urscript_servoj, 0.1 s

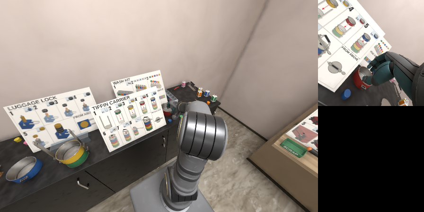R joints 25 -1 -22 130 86 37 -111, 425 -207 151, 36 2 -93, 93 -7 35, 24, tips 12 21 104, 18 57 105, 3 58 105. Torso joints 500. Base. Head -30 42. Camera 11 116 654, 64 -37 -67, -50 -87 0
servoj([0.4420, -0.0116, -0.3813, 2.2620, 1.4992, 0.6459, -1.9335])
rq_move(179)
set_thumb([0.012, 0.021, 0.104])
set_index([0.018, 0.057, 0.105])
set_middle([0.003, 0.058, 0.105])
set_torso([0.500])
set_base([0.000, 0.000, 0.0000])
set_head([-0.5228, 0.7344])

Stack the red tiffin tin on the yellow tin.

servoj([0.4413, -0.0121, -0.3805, 2.2625, 1.4999, 0.6442, -1.9337])
set_thumb([0.012, 0.020, 0.104])
set_middle([0.004, 0.057, 0.105])
set_base([0.004, -0.050, -0.0002])
